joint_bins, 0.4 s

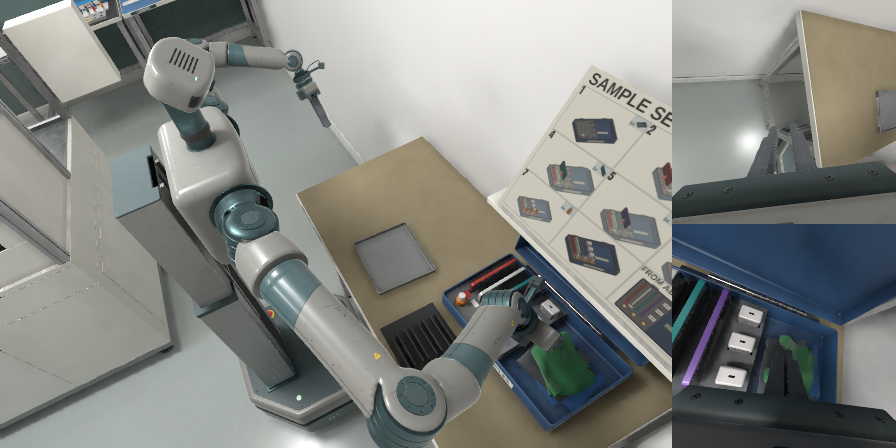R joints 75 78 -101 104 45 -48 36, 607 -590 73, 53 -21 -82, 11 -94 31, 2. L joints 62 89 -79 109 107 -58 14, 461 469 117, 14 -42 -90, 0 -90 43, 23. Torso joints 748. Base. Camera 135 -803 1078, 12 63 -77, 90 -40 -18

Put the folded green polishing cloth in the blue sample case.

128 126 126 123 131 135 120 5 128 128 128 128 128 128 128 46 128 128 128 128
